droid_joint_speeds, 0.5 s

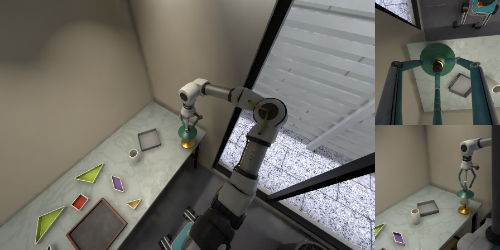R joints -6 131 -1 94 -49 73 119, 491 -444 213, 0 0 -100, 45 89 0, 46, tips 0 -29 200, 25 15 200, -26 15 199. Torso joints 261. Base. Camera 129 -63 975, 41 -42 -81, -72 -70 0

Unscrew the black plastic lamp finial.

[-0.02, 0.10, -0.09, -0.03, 0.14, -0.06, 0.51, 0.75, 0.000, 0.004, 0.000, -0.002, -0.003, 0.000, 0.000, 0.000, 0.000, 0.000, 0.000, 0.000, 0.000]
